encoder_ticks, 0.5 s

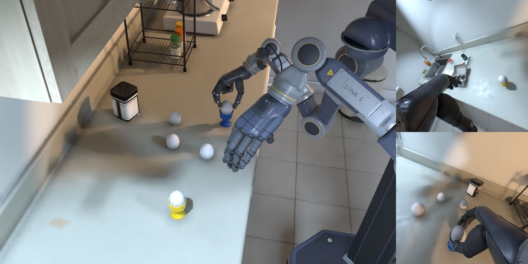R joints 86 19 -15 114 41 -98 -5, 317 -502 89, 29 22 -93, 75 -65 8, 35, tips 15 21 124, 23 71 125, 6 72 125, -10 42 56, -22 42 51. L joints -10 105 -69 55 56 -98 58, 566 -101 330, 0 0 -100, -100 0 0, 96, tips 15 12 123, 21 -106 124, 4 -106 125, -13 -107 122, -28 -104 102. Torso joints 630. Camera 1012 372 952, -41 -62 -67, -84 55 0
3032,2268,1882,3344,2514,938,1986,35,15,21,124,23,71,125,6,72,125,-10,42,56,-22,42,51,1930,3242,1261,2679,2691,927,2713,96,15,12,123,21,-106,124,4,-106,125,-13,-107,122,-28,-104,102,630

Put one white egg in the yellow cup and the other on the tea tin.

2979,2380,1881,3320,2483,916,2111,20,15,28,123,24,68,124,6,68,124,-10,43,57,-21,41,52,1929,3242,1261,2678,2690,928,2712,96,15,12,123,21,-106,124,4,-106,125,-13,-107,122,-28,-104,102,630
